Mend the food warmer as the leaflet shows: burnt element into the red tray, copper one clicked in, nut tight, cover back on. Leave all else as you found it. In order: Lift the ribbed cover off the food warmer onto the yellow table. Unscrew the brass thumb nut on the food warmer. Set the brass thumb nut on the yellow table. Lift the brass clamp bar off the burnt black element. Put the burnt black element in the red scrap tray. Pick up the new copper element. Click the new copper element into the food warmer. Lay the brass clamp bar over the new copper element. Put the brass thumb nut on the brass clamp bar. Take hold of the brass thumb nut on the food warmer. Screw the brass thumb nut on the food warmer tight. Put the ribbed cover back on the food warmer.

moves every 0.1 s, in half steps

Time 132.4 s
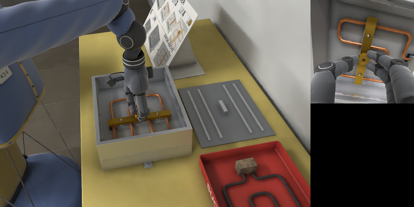C540 R477663433500600500477500597017t500480676i515520678m485520677e415555346

R497496503500594500500
R497496503500594500500e504514490
R497496503500594500500
R497496503499592499500e504512493
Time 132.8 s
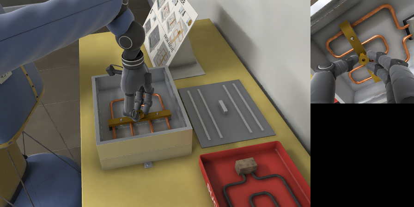C540 R477663433500600500546500589017t500480676i515520678m485520677e416558344

R497494503499590499500e499500499
R499494504500590500500e490480507
R499496504500590500500e491484505
R499496504500586500500t500511496i500491497m500492498e489478508
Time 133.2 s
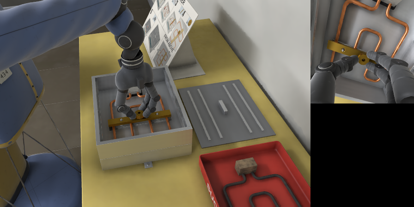C540 R476663433500600500592500539017t500480676i515520678m485519677e415556346

R500494503500580500500t500501500i500500501m500500501e489478508
R500494503499558499500t500499500i500502500m500502500
R499494501500528500500t500498499i500503499m500503499
R499492501500490500500t500498499i500504499m500504499e494496497
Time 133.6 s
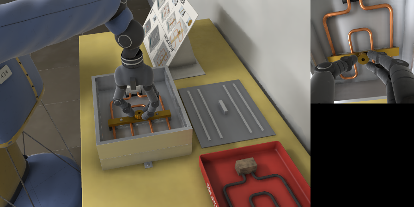C540 R476663433500600500600500497023t500477677i515522678m485521677e414553347

R499490501500454500500t500496500i500505500m500505500e491488503
R499490501500430500500t500496500m500503501e491488503
R499494501500414500500i500502500e493492501
R499498501500406500500m500501501
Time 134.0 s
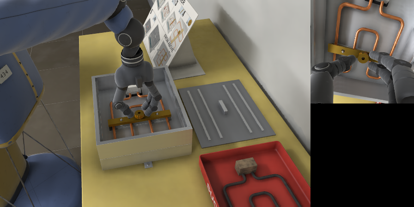C540 R476662433500600500590500544031t500473676i515527678m485526678e412550348

R500498500499406499500e496492504
R500496500499406499500
R500496503500404500500e493488507
R500498503500408500500
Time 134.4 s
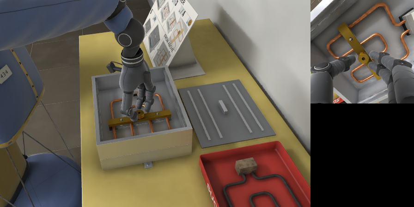C540 R477662433500600500538500592032t500472676i515527678m485526678e411547349

R501498501500410500500e503504500
R501498501500412500500
R501498501499410499500
R500498503499406499500e497488508
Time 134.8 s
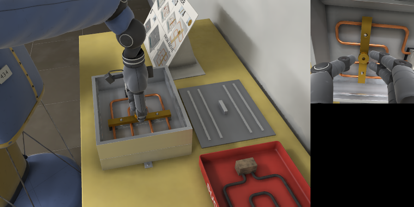C540 R477662433500600500471500596032t500472676i515527678m485526678e411547350

R501498504499406501500
R501496504500406500500e496486510
R499498504500406500500
R497498503499406499500
